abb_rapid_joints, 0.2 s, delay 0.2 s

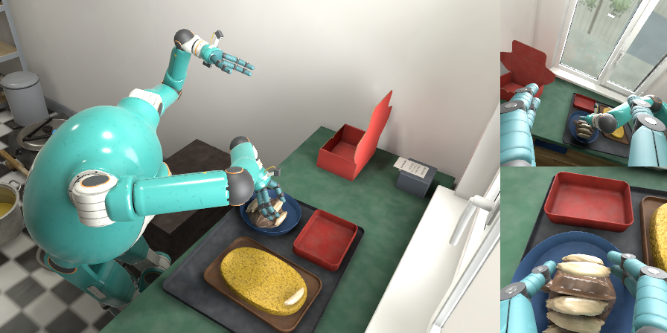R joints 120 19 -92 91 -117 96 27, 526 54 63, 57 -28 -77, -32 -94 11, 78, tips 0 -50 146, 12 43 147, -12 49 147. L joints 15 69 76 139 -76 72 -53, 363 322 410, 85 -49 -18, -42 -84 34, 126, tips 0 75 145, 12 -74 147, -12 -74 147. Torso joints 402. Base. Camera 439 -921 986, -1 79 -62, 100 6 6
T_ROB_R: MoveAbsJ [120.3,18.9,-91.7,91.4,-117.1,95.8,26.9], vmax, fine, tool0;
T_ROB_R: g_MoveTo 78.5;
T_ROB_R: Set_thumb [0.0,-50.0,145.5];
T_ROB_R: Set_index [11.5,42.7,146.6];
T_ROB_R: Set_middle [-11.5,48.6,146.9];
T_ROB_L: MoveAbsJ [15.1,68.7,75.8,138.5,-76.4,71.8,-53.3], vmax, fine, tool0;
T_ROB_L: g_MoveTo 126.1;
T_ROB_L: Set_thumb [0.0,75.1,145.4];
T_ROB_L: Set_index [11.5,-74.1,146.5];
T_ROB_L: Set_middle [-11.5,-74.1,146.5];
Set_torso [402.1];
Set_base [0.0,0.0,0.0];

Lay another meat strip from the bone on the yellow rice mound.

T_ROB_R: MoveAbsJ [122.5,27.5,-90.9,99.2,-114.0,97.9,28.7], vmax, fine, tool0;
T_ROB_R: g_MoveTo 63.8;
T_ROB_R: Set_thumb [0.0,-46.9,145.7];
T_ROB_R: Set_index [11.5,43.0,146.6];
T_ROB_R: Set_middle [-11.5,43.6,146.9];
T_ROB_L: MoveAbsJ [15.1,68.7,75.8,138.6,-76.5,71.7,-53.3], vmax, fine, tool0;
Set_base [-0.1,0.0,0.0];
